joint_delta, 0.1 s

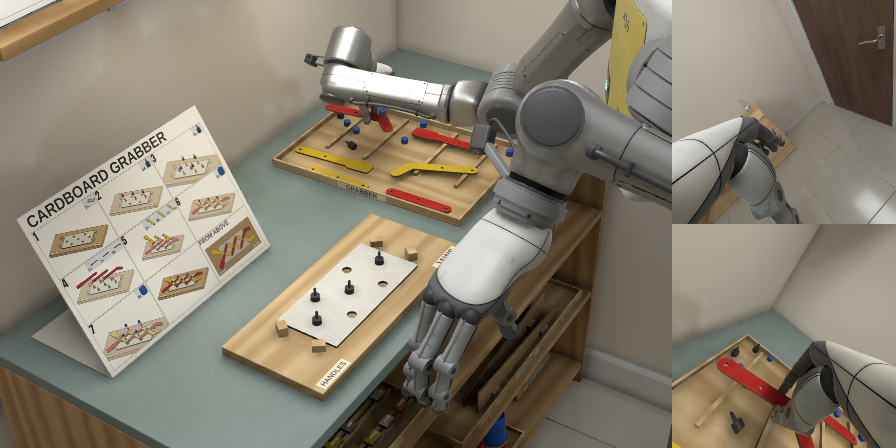R joints 19 22 16 66 -24 -95 94, 502 -650 80, -1 -5 -100, -39 -92 5, 8, tips 16 33 134, 17 66 136, 7 48 70, -11 45 62. L joints 120 137 -101 137 -107 92 -111, 325 507 480, 0 -1 -100, -64 -76 1, 104, tips 9 10 133, 25 -112 135, 6 -113 135, -11 -113 131. Torso joints 912. Base. Camera 345 1254 1159, 10 -81 -58, -99 -10 -4

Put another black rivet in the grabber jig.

R460539512555540510425492t501511497i502489497m500500499r500500500 L500500500501500500501500 B500500500
